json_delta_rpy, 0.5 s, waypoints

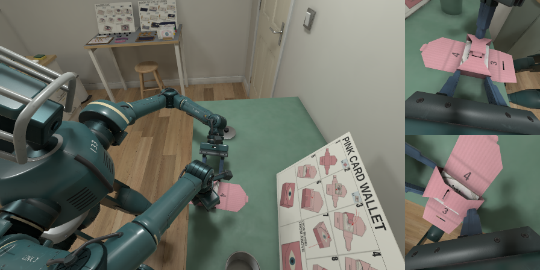R 449 60 43, -1 12 -99, 75 -65 -8, 0. L 447 191 23, 2 -76 -64, -100 -1 -1, 56. Base. Camera 545 -242 680, -19 69 -70, 97 22 -6

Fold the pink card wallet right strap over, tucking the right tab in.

{"right": {"position": {"x": -0.2, "y": 5.9, "z": -2.6}, "rotation": {"roll": -4.7, "pitch": 0.3, "yaw": 0.0}}, "left": {"position": {"x": 0.4, "y": 0.1, "z": -0.2}}, "base": {"forward": 0.0, "left": -0.1, "turn_left": 0.0}}
